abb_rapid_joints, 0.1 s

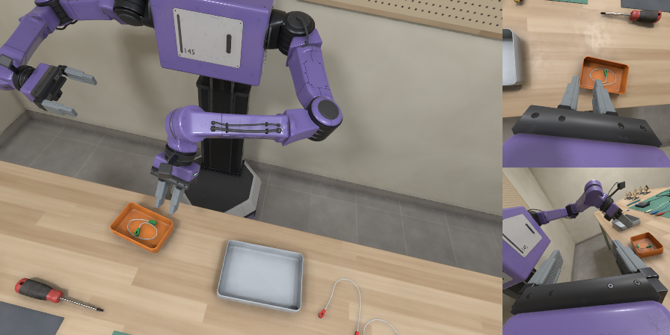R joints 144 106 30 113 136 86 -101, 393 -266 236, 5 100 -7, 97 -6 -25, 94. L joints 73 26 104 97 23 93 29, 589 19 123, 50 -15 -85, -22 -97 4, 28. Torso joints 768. Camera 909 223 745, -61 -3 -79, -18 98 10
T_ROB_R: MoveAbsJ [143.7,106.0,30.4,113.2,136.5,86.4,-101.0], vmax, fine, tool0;
T_ROB_R: g_MoveTo 94.0;
T_ROB_L: MoveAbsJ [72.7,26.2,104.4,97.2,22.5,93.4,28.9], vmax, fine, tool0;
T_ROB_L: g_MoveTo 27.8;
Set_torso [768.4];

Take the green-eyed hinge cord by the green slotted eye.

T_ROB_R: MoveAbsJ [143.7,106.1,30.5,113.2,136.4,86.4,-100.9], vmax, fine, tool0;
T_ROB_L: MoveAbsJ [75.9,10.4,101.5,76.3,25.0,97.0,27.2], vmax, fine, tool0;
T_ROB_L: g_MoveTo 24.8;
